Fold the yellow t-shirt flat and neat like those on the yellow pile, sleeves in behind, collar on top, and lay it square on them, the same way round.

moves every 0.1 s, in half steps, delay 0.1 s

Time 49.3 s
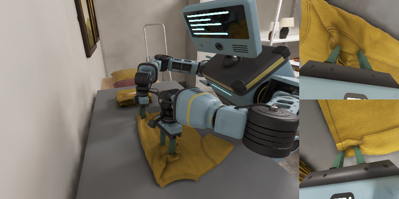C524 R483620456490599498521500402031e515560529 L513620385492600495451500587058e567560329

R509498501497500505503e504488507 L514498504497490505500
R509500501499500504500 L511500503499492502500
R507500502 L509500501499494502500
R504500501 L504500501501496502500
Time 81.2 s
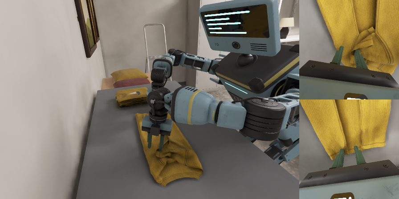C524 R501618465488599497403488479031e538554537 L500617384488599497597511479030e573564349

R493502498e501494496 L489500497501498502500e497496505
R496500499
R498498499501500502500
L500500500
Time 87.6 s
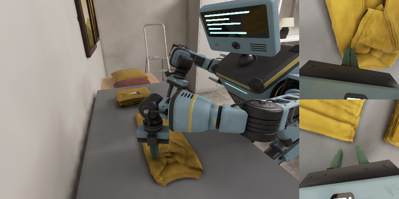C524 R525602472466594493436483575040e545548552 L500617372500600500599500487007e573564349

L504476499500496500500
L504482501500496500504
L506486500500496500514
L510490499500492500500e508488491
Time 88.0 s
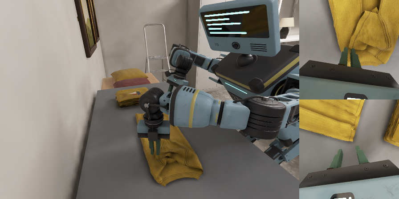C524 R525602472466594493436483575040e545548552 L501612372500600500600500490020e573563348

L515494500500488500510e511488488
L523498499500486500500
L529496499500486500510
L535500498500484500500
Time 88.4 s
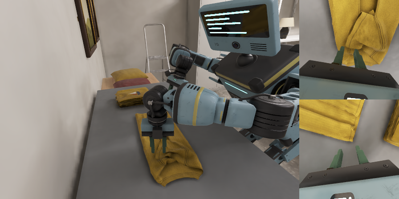C524 R525602472467594493436483575040e545547552 L506612372500600500600500500040e577561344

L535496498500484500510
L535498500500486500500
L534498500500486500510
L525498499500486500500
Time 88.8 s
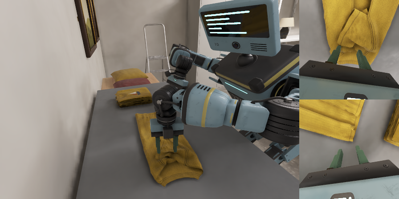C524 R525602472467594493436483575040e545547552 L513611372499600500599501511060e582561338

L516500497502486499500
L510506499502490499500
L506512498
L504520499499498498500e501500498
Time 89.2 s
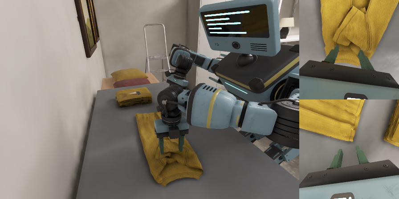C524 R525602472466594493436483575040e545547552 L516613371500600500598500519060e584561336

L502528499
L501528502500498500500
L502528499
L501522498500498500500
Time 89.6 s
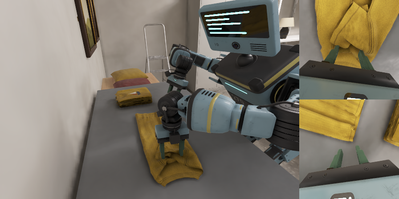C524 R525602472466594493436483575040e545548552 L516618371500600500598500520060e584563336

L499516498500498500500
L499508498
L501504498
L503502495
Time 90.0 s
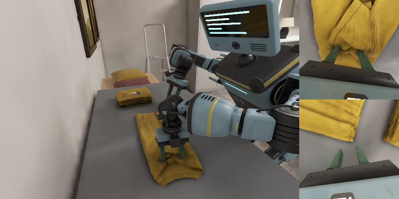C524 R525602472466594493436483575040e545548552 L516620371500600500598500521060e584564336

L502500493
L501500491
L503500489
L502500487
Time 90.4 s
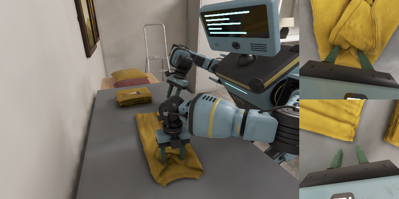C524 R525602472466594493436483575040e545548552 L517620368500600500598500521060e585564335

L502500487500500500503
L502500487
L502500487
hold
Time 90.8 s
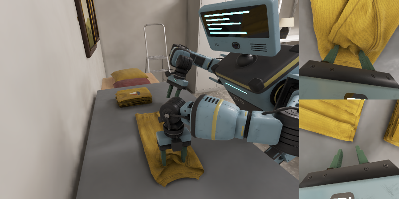C524 R525602472466594493436483575040e545548552 L517620366500600500598500521063e586565333

L501500498
hold
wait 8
R501500496498502501500 L500486500500500500497
R501500491496506501500 L500474500500502500500
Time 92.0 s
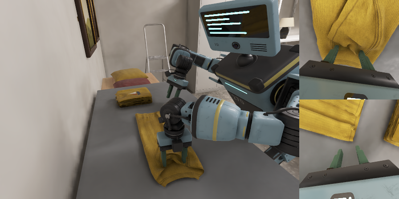C524 R525602472466594493436483575040e545548552 L518620366500600500598500521063e586564333

R501498489496508501500 L501468502
R500498487496508501500 L501470502500502500500
R500500485496510501500 L499472502500504500500e499484502
R502500485494510502500 L499476502500506500500e501484504
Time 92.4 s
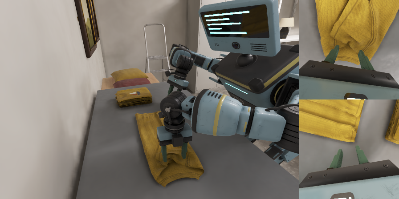C524 R525602469465593492440485579040e544547549 L518613366500600500598500519060e586561334

R501500483494510502500 L499478502498514501500e499486504
R501498483494512502500 L498480507496524501496e497492505
R500498481494512502500 L493480512497530503500e494490508
R500498481494512502500 L493482517497530503500
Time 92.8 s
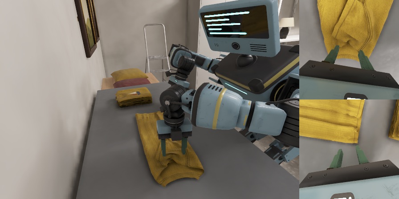C524 R525602465463592491448487584040e543547546 L517609367499600499600501506056e586559335

R500500481494514502500 L491482524497528503500
R500500481492514502500 L490482528497530503496
R500500481493512504500 L487482533497530503500
R500498481495512504500 L486482538497530503500
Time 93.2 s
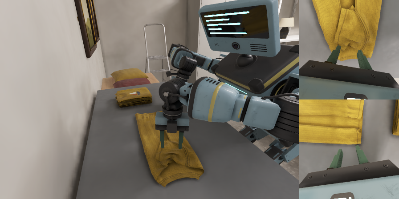C524 R525602461460591490457491590040e542546542 L514604373496600497598504481052e583557338

R500498481494514502500 L484484543499530502500
R500498481492512502500 L482484545499528502496
R501500483494512502500 L480486552497528503500e475488535
R501500483494512502500 L479486555497530503500e476488537
